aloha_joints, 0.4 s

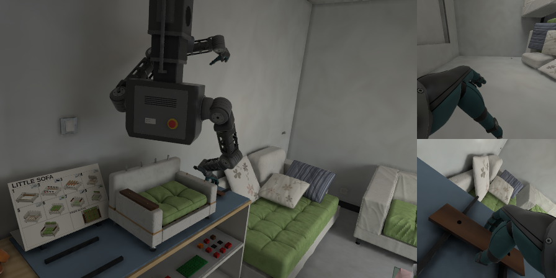R joints 28 16 -61 60 -5 -58 87, 551 -156 43, -1 1 -100, 89 -46 -1, 60, tips 15 9 125, 21 84 126, 4 84 125, -13 84 122. L joints 133 -8 -84 68 57 -89 20, 530 -138 911, 67 51 -54, -71 65 -27, 96, tips 15 12 123, 21 -106 124, 4 -106 125, -13 -107 122. Torso joints 585. Base. Camera -1220 -429 864, 95 17 -25, 20 -98 9
[2.326, -0.146, -1.462, 1.182, 1.001, -1.550, 0.341, 1.00, 0.015, 0.012, 0.123, 0.021, -0.106, 0.124, 0.004, -0.106, 0.125, -0.013, -0.107, 0.122, 0.497, 0.279, -1.069, 1.051, -0.080, -1.010, 1.525, 0.62, 0.015, 0.009, 0.125, 0.021, 0.084, 0.126, 0.004, 0.084, 0.125, -0.013, 0.084, 0.122, 0.585, 0.000, 0.000, 0.000]

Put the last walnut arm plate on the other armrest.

[2.326, -0.146, -1.462, 1.182, 1.001, -1.550, 0.341, 1.00, 0.015, 0.012, 0.123, 0.021, -0.106, 0.124, 0.004, -0.106, 0.125, -0.013, -0.107, 0.122, 0.497, 0.280, -1.069, 1.052, -0.080, -1.010, 1.525, 0.41, 0.015, 0.017, 0.125, 0.021, 0.076, 0.126, 0.004, 0.076, 0.125, -0.013, 0.075, 0.122, 0.585, 0.000, 0.000, 0.000]
